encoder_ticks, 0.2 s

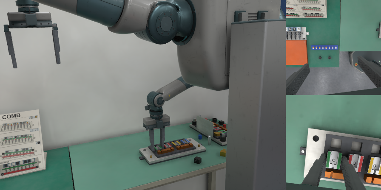R joints 60 12 -106 95 -124 73 -78, 447 25 45, 1 0 -100, -14 -99 0, 42. L joints 9 108 1 117 110 -91 26, 401 529 534, 0 0 -100, 0 -100 0, 128. Torso joints 928. Base. Camera -500 593 608, 86 -45 -25, -48 -88 -5
2727,2179,838,3133,640,2878,1156,42,2154,3274,2057,3383,3303,1013,2346,128,928,0,0,2048

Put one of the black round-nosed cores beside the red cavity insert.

2728,2181,838,3135,641,2879,1157,51,2154,3274,2058,3383,3304,1013,2347,128,928,0,0,2048
